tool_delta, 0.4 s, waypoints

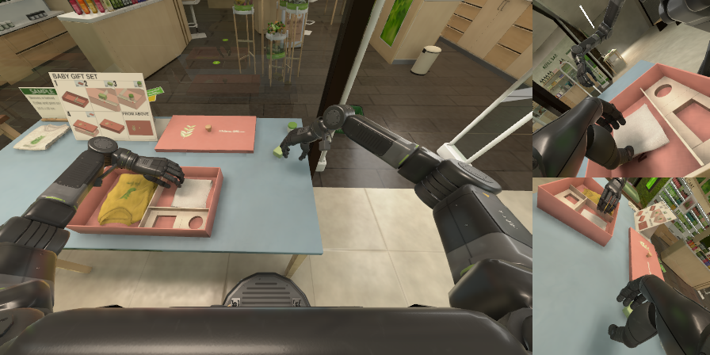R 107 500 480, 0 100 6, -95 -2 32, 41, tips 14 19 125, 21 75 126, 4 75 126, -12 76 122, -28 77 109. L -346 545 375, 32 95 0, -95 32 6, 38, tips 15 -21 124, 21 -73 125, 4 -74 125, -13 -74 122, -28 -75 109. Base. Head 0 52. Camera 615, 0 80 60, 100 0 0

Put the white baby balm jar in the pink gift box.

R500500499500500500500t500500500i500500500m500500500r500499500l500500500 L500496484495500500501t500500500i500500500m500500500r501500500l500500500 B500500500
